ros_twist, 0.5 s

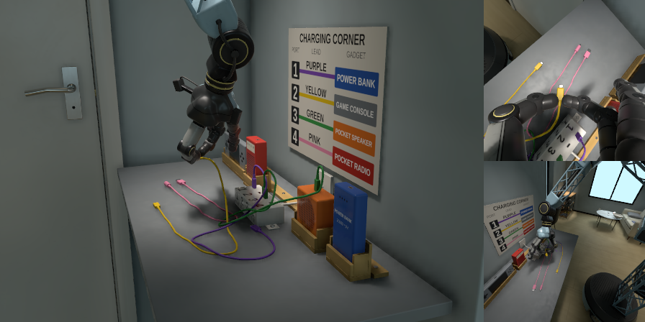R 554 554 120, -32 32 -89, 42 89 17, 5, tips 0 -22 159, 30 98 176, 0 6 161, -30 95 176. Camera 773 -484 393, -11 96 -27, 99 11 -2

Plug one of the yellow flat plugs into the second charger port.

twist: {linear: {x: 0.011, y: -0.023, z: 0.051}, angular: {x: 0.03, y: -0.66, z: 0.21}}
gripper: {position: 0.000}
thumb: {thumb_x: 0.000, thumb_y: 0.008, thumb_z: -0.006}
index: {index_x: 0.000, index_y: -0.008, index_z: 0.002}
middle: {middle_x: 0.000, middle_y: -0.012, middle_z: -0.012}
ring: {ring_x: 0.000, ring_y: -0.002, ring_z: 0.002}
